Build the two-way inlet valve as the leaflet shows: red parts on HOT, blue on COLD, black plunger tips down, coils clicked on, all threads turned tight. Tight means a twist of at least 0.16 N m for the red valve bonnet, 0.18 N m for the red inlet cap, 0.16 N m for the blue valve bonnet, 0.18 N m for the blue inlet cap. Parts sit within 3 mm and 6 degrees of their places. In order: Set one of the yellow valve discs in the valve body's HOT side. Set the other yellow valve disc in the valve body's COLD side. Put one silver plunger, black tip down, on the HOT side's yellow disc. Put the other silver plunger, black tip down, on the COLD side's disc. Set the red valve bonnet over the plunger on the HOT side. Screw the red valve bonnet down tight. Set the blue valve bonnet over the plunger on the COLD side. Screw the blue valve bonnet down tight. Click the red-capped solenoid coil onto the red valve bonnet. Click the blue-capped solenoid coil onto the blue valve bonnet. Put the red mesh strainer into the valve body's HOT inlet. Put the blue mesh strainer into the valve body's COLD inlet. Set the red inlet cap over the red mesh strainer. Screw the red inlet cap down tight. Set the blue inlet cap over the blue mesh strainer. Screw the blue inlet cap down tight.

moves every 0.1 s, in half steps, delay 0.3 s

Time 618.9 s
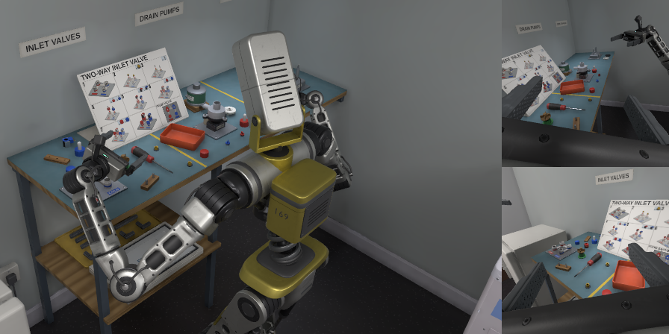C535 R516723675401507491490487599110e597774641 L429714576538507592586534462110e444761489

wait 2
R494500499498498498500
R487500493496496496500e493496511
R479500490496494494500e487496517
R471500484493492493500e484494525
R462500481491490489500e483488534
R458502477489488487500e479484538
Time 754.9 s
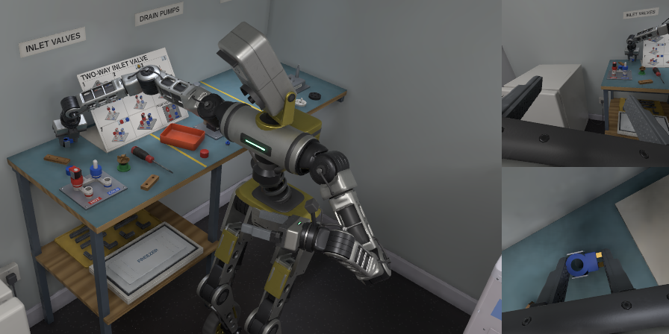C535 R347787685475590536582500557043e427715684 L517714503408507538538534586110e604761519

R525438466495468490500
R541452442493444485500
R550466428491428483500e537464533
R554474421489422483500e535474529
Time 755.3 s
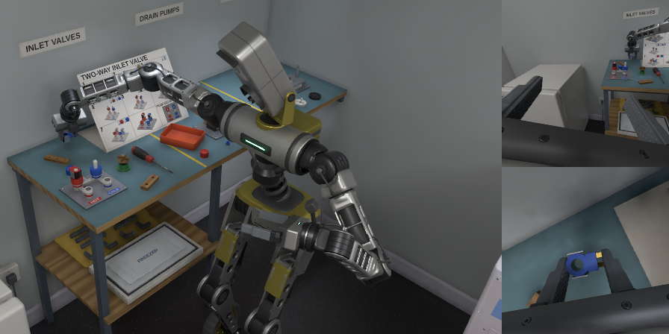C535 R350777681474591532576498565043e430710687 L517714503408507538538534586110e604761519

R556478421489420487500
R556478421491420493500
R556478419492420499500
R556478419490420503500
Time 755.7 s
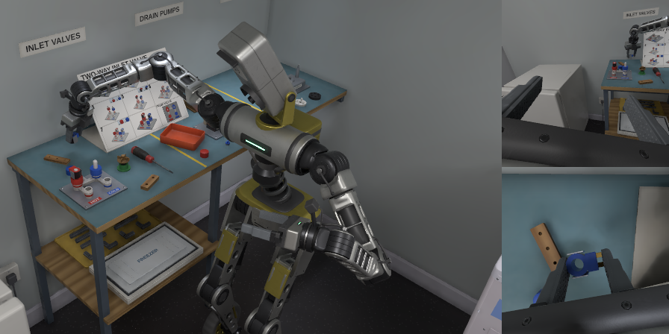C535 R359771667473595514537497593043e435705693 L517714503408507538538534586110e604761519

R556478421490420505500
R554476421491420511500
R554476421491424515500e526504518
R550478428491430517500
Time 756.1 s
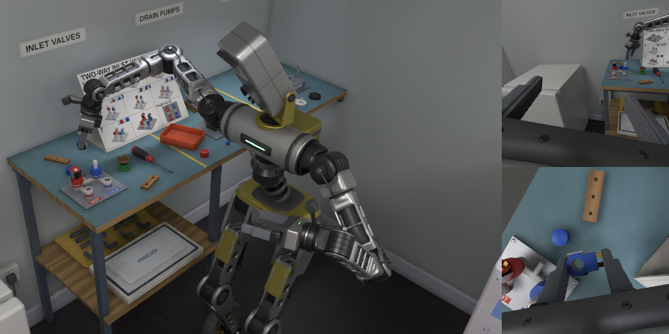C535 R373766649472595489471503596043e444699698 L517714503408507538538534586110e604761519

R538492445493446515500
R525506466497466510500
R513508483499484506500
R504502496498494502500
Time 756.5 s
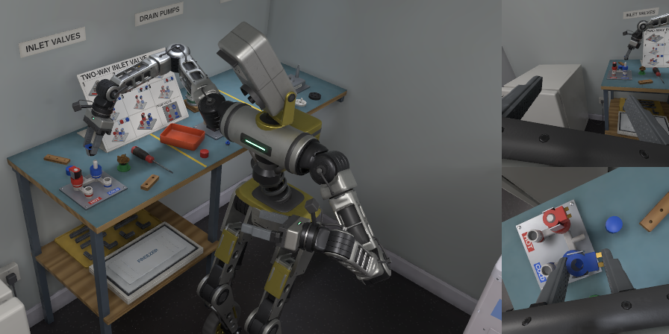C535 R383762634472591469428501570043e449700701 L517714503408507538538534586110e604761519

hold
hold
R498510500
R498520500
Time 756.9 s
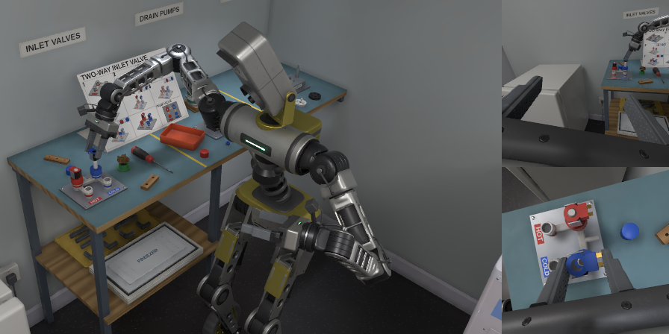C535 R385763632472590466423500564043e449700702 L517714503408507538538534586110e604761519

R500528500
R500532500
R500532500
R500530500
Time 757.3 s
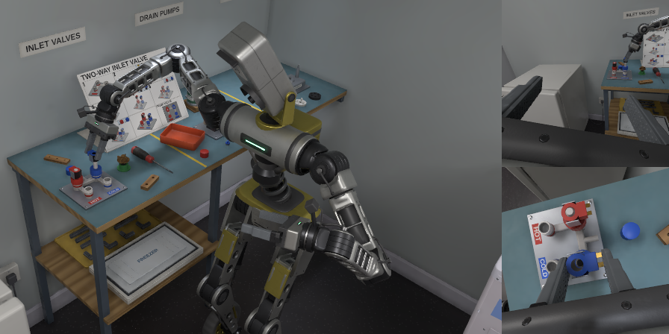C535 R385767632472590466423500564043e448700701 L517714503408507538538534586110e604761519

R500524500
R500520500
R500520500
R500526500
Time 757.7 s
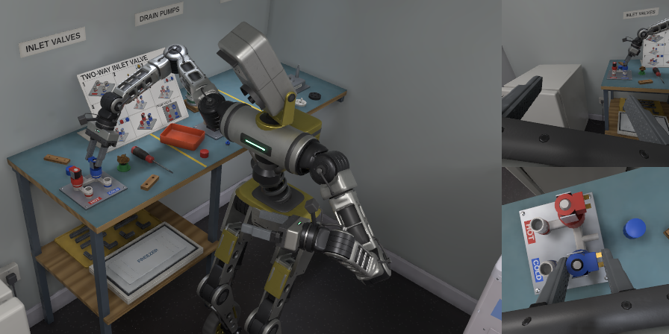C535 R385772632472590466423500564043e447701701 L517714503408507538538534586110e604761519

R500532500
R500536500
hold
R500536500
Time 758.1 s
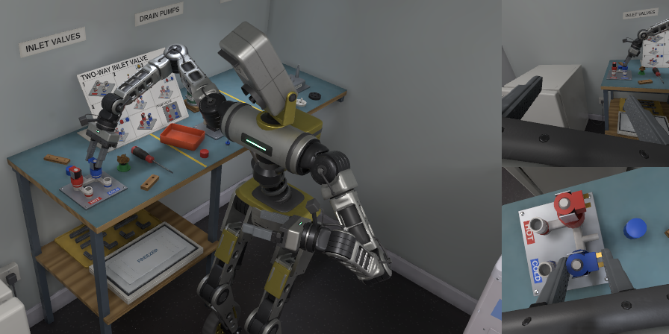C535 R385773632470589465423500564043e447700701 L518714503408507538538534586110e604761519

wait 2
R500528500
R500522500
R500516500
R500508500
R500502500
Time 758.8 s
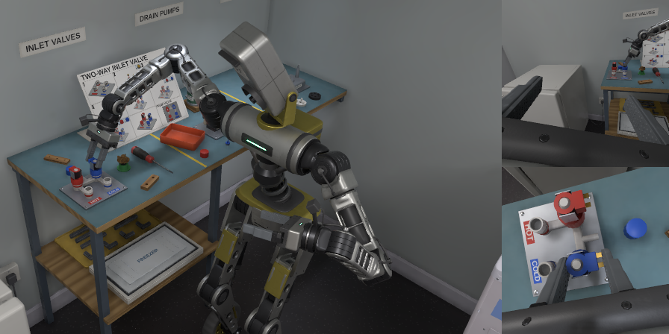C535 R385773632470589465423500564043e447700701 L518714503408507538538534586110e604761519

R500496500
hold
hold
hold
